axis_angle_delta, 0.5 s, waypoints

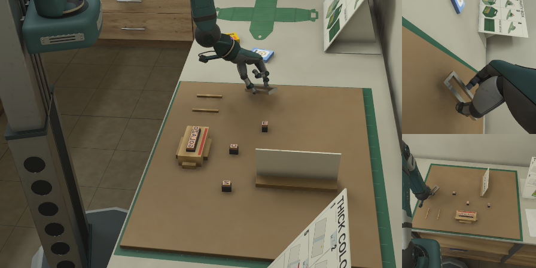R 598 -43 58, 29 -45 -84, 84 54 0, 21, tips 15 21 124, 15 70 125, 6 44 69. Base. Camera 282 -1461 960, 7 80 -59, 99 -13 -6

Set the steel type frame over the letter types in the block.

position: -0.9 -0.9 1.3; rotation: 0.07 -0.89 -0.45 2.9; gripper: 0.5; thumb: 0.1 0.6 -0.1; index: 0.1 -0.7 -0.1; middle: 0.0 0.0 -0.3
